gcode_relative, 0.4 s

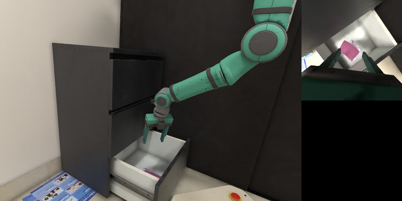R 394 149 310, 32 0 -95, 2 -100 0, 88. Camera -329 414 746, 92 -29 -27, -28 -96 9

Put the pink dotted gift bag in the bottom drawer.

G91 G1 X1.5 Y1.8 Z76.9 A0.6 B-7.1 C9.7 S91.0
